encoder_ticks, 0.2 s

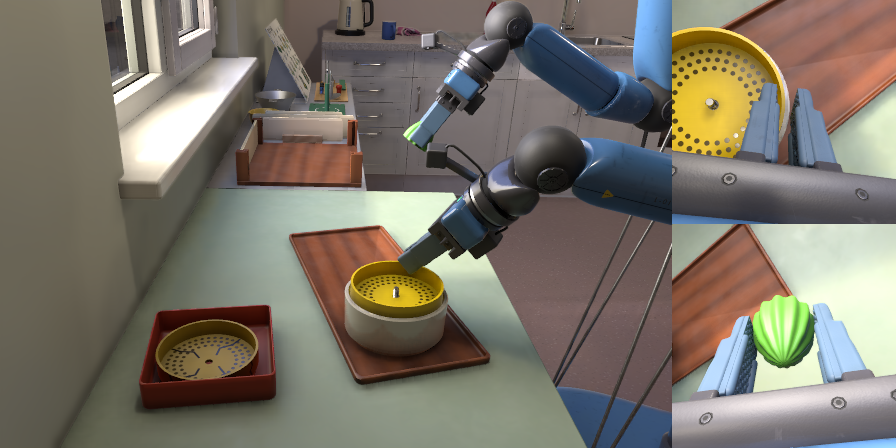R joints -2 -16 136 0 -85 -163, 439 -207 881, 58 1 -81, -21 -96 -17, 47. L joints -11 -8 109 19 -64 155, 501 68 791, 54 -40 -74, -56 -83 4, 14. Torso joints 629. Camera 675 752 1150, -9 -91 -41, -100 9 2
2030,1866,3600,2045,1085,194,47,1925,1960,3292,2267,1325,3809,14,629

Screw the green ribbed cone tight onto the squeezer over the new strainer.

2009,1881,3591,2037,1067,201,37,1926,1961,3312,2260,1305,3822,14,629
